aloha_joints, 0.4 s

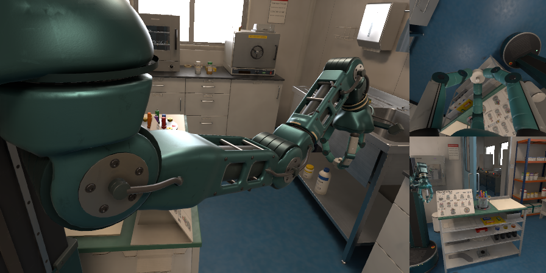R joints -52 65 66 -14 -93 -163, 478 461 323, 0 0 -100, -87 -49 0, 23, tips 0 -20 152, 18 10 152, -16 9 152. Torso joints 686. Base. Camera 223 -197 655, -15 89 -43, 98 19 5
[-0.904, 1.134, 1.155, -0.251, -1.630, -2.849, 0.16, 0.000, -0.020, 0.152, 0.018, 0.010, 0.152, -0.016, 0.009, 0.152, 0.686, 0.000, 0.000, 0.000]

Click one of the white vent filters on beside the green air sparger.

[-0.905, 1.137, 1.141, -0.251, -1.621, -2.845, 0.06, 0.000, -0.002, 0.143, -0.003, -0.007, 0.137, 0.004, -0.003, 0.140, 0.686, 0.061, 0.004, 0.126]
